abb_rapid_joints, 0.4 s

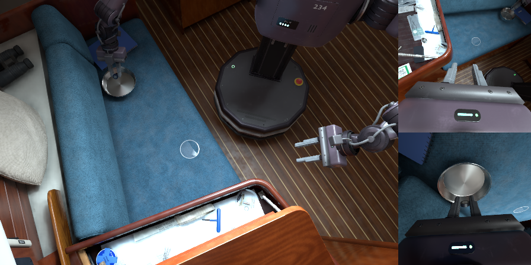R joints 85 109 -123 81 -30 22 59, 289 -658 609, 44 8 -89, -18 98 0, 21. L joints 102 58 -93 108 -54 23 -104, 519 94 888, 17 -65 -74, -96 -26 0, 36. Torso joints 537. Camera 795 -142 1760, -28 -8 -96, -26 97 -1
T_ROB_R: MoveAbsJ [85.3,109.0,-123.1,80.6,-30.2,22.4,59.2], vmax, fine, tool0;
T_ROB_R: g_MoveTo 21.2;
T_ROB_L: MoveAbsJ [101.6,57.6,-92.7,107.6,-53.8,22.9,-103.8], vmax, fine, tool0;
T_ROB_L: g_MoveTo 36.1;
Set_torso [537.4];

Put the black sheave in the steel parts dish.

T_ROB_R: MoveAbsJ [86.2,108.0,-125.0,79.4,-28.9,22.7,59.6], vmax, fine, tool0;
T_ROB_R: g_MoveTo 17.5;
T_ROB_L: MoveAbsJ [101.7,57.7,-92.7,107.6,-53.8,22.9,-103.8], vmax, fine, tool0;
